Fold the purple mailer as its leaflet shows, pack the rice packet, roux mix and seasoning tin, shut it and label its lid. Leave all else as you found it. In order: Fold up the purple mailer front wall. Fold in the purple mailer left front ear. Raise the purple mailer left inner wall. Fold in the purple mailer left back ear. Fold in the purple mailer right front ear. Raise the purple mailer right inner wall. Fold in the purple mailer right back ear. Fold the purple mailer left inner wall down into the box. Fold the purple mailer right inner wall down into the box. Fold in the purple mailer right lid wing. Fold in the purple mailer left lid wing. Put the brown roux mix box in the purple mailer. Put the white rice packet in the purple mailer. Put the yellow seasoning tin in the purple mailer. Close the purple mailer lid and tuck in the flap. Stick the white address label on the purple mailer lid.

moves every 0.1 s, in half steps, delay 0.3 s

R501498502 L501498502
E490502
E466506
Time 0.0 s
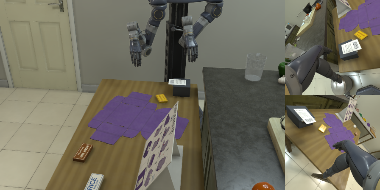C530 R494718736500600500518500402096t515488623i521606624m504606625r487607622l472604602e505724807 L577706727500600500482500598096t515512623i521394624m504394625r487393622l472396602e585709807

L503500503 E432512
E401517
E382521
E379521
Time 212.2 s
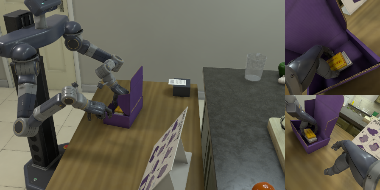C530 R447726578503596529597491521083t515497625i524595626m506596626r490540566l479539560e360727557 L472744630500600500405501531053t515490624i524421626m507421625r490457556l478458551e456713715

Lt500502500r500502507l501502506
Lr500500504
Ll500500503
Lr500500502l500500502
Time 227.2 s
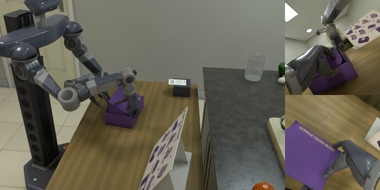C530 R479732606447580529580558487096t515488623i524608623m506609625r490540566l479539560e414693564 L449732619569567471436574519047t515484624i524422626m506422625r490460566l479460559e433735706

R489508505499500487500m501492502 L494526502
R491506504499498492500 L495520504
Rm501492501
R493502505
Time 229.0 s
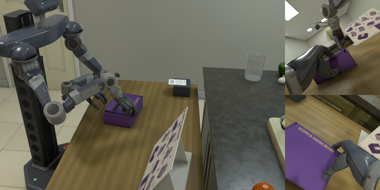C530 R477737606484596523597520486096t516486622i524602625m507601626r490540566l479539560e399705554 L442738628569567472435574519047t515484624i524422626m506421626r490460566l479460559e432735712

Rt498505502i500504499 L498500501
R498506501499500503500
R503502501500500511500t498506502
R506498500503500518500
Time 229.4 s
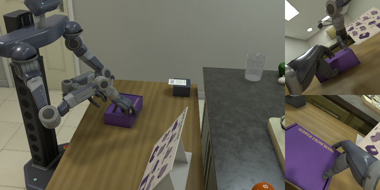C530 R477738606496598522599507486096t516485622i524604625m507606626r490540566l479539560e393710553 L442738631569567472435574519047t515484624i524422626m506421626r490460566l479460559e435733714

R510490498503500523500t498505501
R510486498504500524500t499501500
R510486498504500524500t501497499
R506490500502500516500
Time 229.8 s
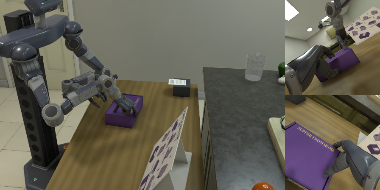C530 R478738606486596523597518486096t514491624i524606624m507606625r490540566l479539560e396707554 L442738632569567472435574519047t515484624i524422626m506421626r490460566l479460559e435733714

R503494501
hold
Rt500499500
R498498501500500500500
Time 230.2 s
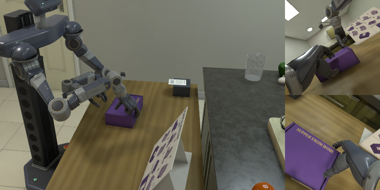C530 R480736606472593525594532487096t515489623i524606624m507606625r490540566l479539560e404701557 L442738632569567472435574519047t515484624i524422626m506421626r490460566l479460559e435733714

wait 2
R498490501 L517482495500502500500t500495500i500506500m500506500
R498482501 L540464488501502502500
R498474501 L559450485500504506500i500506500m500506500
R498468501 L572440486499504507500t499496500i500504500m500505500
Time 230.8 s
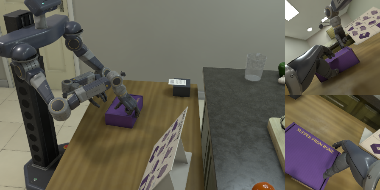C530 R480736606471593525594532487096t515488623i524606624m507606625r490540566l479539560e404701557 L442738632569567472435574519047t515484624i524422626m506421626r490460566l479460559e435733714

R499466503497494499500 L582440494499504507500
R499468503497488497500e509476496 L588448509496506506500t500496499i500504499m500503499
R498472501497486497500 L588460531493506505500t501486497i499508498m500507497r500500497l500500498
R496480502494486496500t500504501i500493501m500496500 L587474549493504505500t500499500i500500499m501500500r500500499l500501500
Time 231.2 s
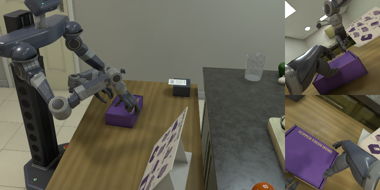C530 R480731606472593525594532486096t515488623i524606624m507606625r490540566l479539560e405699556 L455728628565570471433571520035t515479624i524429626m506428626r490460566l479460559e438730717

R496484502494484496500t500511501i500485501m500488500 L583486561493504505500i500497501m500498501
R496488502494484496500i500486501 L578496570493504503500r500500501
R497488499494484496500t500513500i500488500m500488500 L574502575494502502500l500500501e467442600
R496490500496484495500t500512500i500488500m500488500 L570506577494502502500e460442588
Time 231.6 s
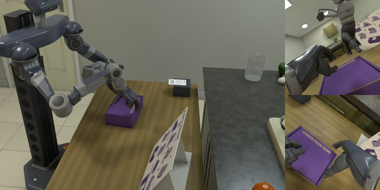C530 R480725606472594519595530494096t515489623i524604625m507606625r490540566l479539560e407695556 L474719634561572466430569520020t516470623i523435624m506434624r490460565l479461558e442722731

R496490500496486495500t500513500i500489500m500488500 L569510578492502501500e451450576
R496492500496486495500t500514500i500489500m500488500 L567510579492502501500
R497492497496484495500t500512500i500494500m500488500 L567510579494502502500
R497492497496484495500t500509500i500495500m500493500 L567510579494502500500
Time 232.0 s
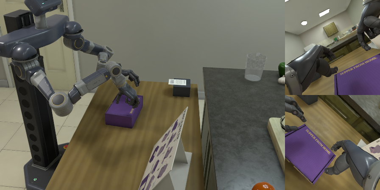C530 R479723605473596512596527505069t515504624i523586626m507590625r490540566l479539560e407693555 L491720650558572461429568519030t515476624i524430626m506430626r490460566l478461560e435709753

R497492497496484495500t500502500i500496500m500495500 L567510579491504499500
R497492497496486495500t500502500m500497500 L564512577491504499500
R497494497495486493500r500500499 L562514578492502497500
R497494497495484493500t501508499i500495499m500495499r500501498l500500498 L560516579491502495500
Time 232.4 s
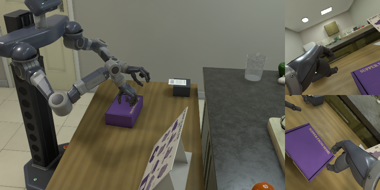C530 R479721605475597505596524516042t515518624i523576626m507576625r490540566l479539560e407693555 L507722667557570457428568516030t515476624i524430626m506430626r490460566l478461560e424702764

R496494495496484495500t500502500i500498500m500498500r500501500l501500500 L555520581489504489500
R496494495496484495500i500501500m499500500 L543526579489504483500
R496494495496484495500t500497500i500502500m500502500r500500501l500500501 L524536568488504475500
R496494495498486494500t500498500 L509540553488504470500e465608389
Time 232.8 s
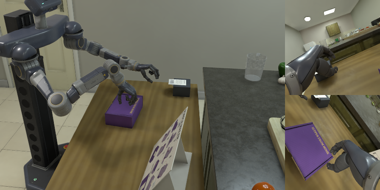C530 R479720604479598499594520526036t515521624i523572625m507573625r490540566l479539559e406692554 L521725684557566451430570513030t515476624i524430626m506430626r490460566l478461560e415708764

R496494495497486493500e494494492 L507538538489504472500
R496494495497484493500 L514534524493504477500
R496494495497484493500 L528524510496502484500
R496494495498486494500 L539514499
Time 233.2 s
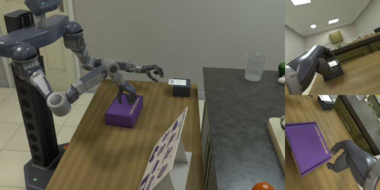C530 R479719603483598494591518536036t515521624i523572625m506573625r490541566l479539560e405692553 L528732700565551444443582508030t515476624i524430626m506430626r490460566l478461560e406730746

R496494495498486494500 L526504496
R498494494497486493500
R496496495498486494500
R496496495498488496500
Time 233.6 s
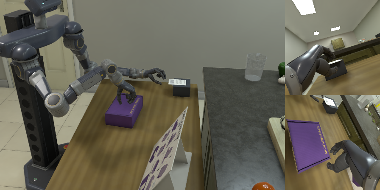C530 R479718602489599490587514546036t515521624i523572625m507573625r490541566l479539560e404692551 L535738703569541441453588506030t515476624i524430626m506430626r490460566l478461560e412734738

R498496494498490496500
R498496496498492496500
R497498499498494496500
R497498499
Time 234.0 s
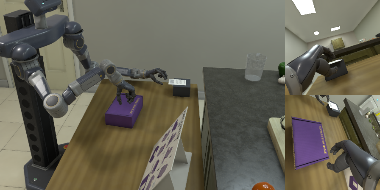C530 R479717601494599488583512555036t515521624i523572625m507573625r490541566l479539560e402692550 L536738703569541441453588506030t515476624i524430626m506430626r490460566l478461560e413734738

hold
hold
hold
hold
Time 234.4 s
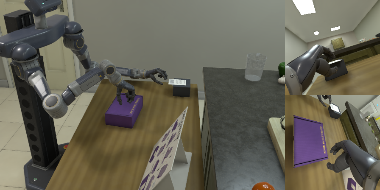C530 R479717601497599486580511559036t515521624i523572625m507573625r490541566l479539560e402692550 L536738703569541441453588506030t515476624i524430626m506430626r490460566l478461560e413734738

R497498497
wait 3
L514500498
L529500497
L533500495
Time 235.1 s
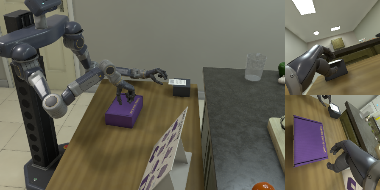C530 R479717600497599486580511559036t515521624i523572625m507573625r490541566l479539560e402692550 L536738703569541441453588506030t515476624i524430626m506430626r490460566l478461560e413734738

L530500494t500496501i500506500m500505500
L526498496t500495501i500507500
L523496497499498498500t500495500i500507500m500506500
L512498497t500494500i500507500m500506500
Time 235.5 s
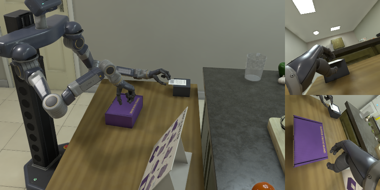C530 R479717600497599486580511559036t515521624i523572625m507573625r490541566l479539560e402692550 L542739702569541441453588506030t515476624i524430626m506430626r490460566l478461560e419732738

Lt500494500i500507500m500506500
Lt500495500i500507500m500506500
Lt500494499i500507499m500506499
Lt500494499i500507499m500506499
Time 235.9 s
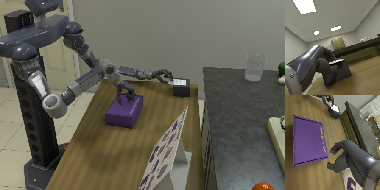C530 R479717600497599486580511559036t515521624i523572625m507573625r490541566l479539560e402692550 L546739701570540441454588505016t515469625i524439626m506438626r490460566l478461560e424731737

Lt500495500m500501500
Lt500496500
Lt500498499m500503498
Lt501492497i499505498m500507497r500499498l501500498
